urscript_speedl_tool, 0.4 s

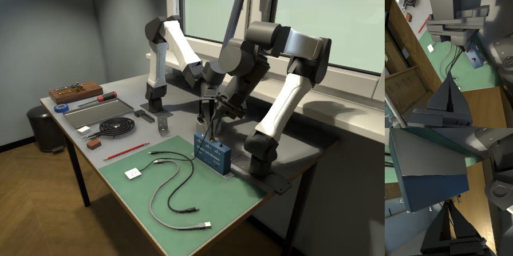R 57 407 664, 1 35 -94, 100 -2 0, 8. L 58 314 619, -51 86 3, 85 51 -12, 0. Camera 513, 0 49 87, 100 1 0

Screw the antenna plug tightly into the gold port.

speedl(in_tool([0.000, 0.001, 0.000, 0.83, -0.04, 0.25]), a=5) # right
rq_move(234) # right
speedl(in_tool([0.000, 0.000, 0.000, 0.00, 0.00, 0.00]), a=5) # left
rq_move(255) # left
